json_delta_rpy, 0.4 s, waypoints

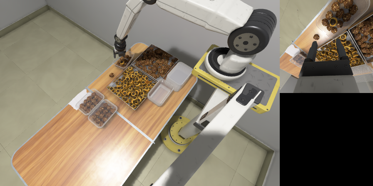R 656 21 152, 24 0 -97, -53 -84 -13, 51. Camera 149 431 875, 28 -35 -90, -78 -63 0

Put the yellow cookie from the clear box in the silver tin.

{"arm": {"position": {"x": 28.5, "y": -34.8, "z": -59.3}, "rotation": {"roll": -3.6, "pitch": -1.1, "yaw": 12.0}}}
